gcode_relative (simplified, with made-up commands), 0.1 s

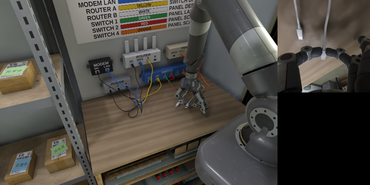R 483 -207 54, -12 9 -99, -90 -43 7, 7, tips 0 -16 157, 30 97 175, 0 14 159, -30 95 176. Base. Camera 2 438 711, 68 -44 -59, -56 -82 -4

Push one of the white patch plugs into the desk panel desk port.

G91 G1 X0.0 Y0.0 Z0.0 A0.0 B0.0 C0.0 S0.0
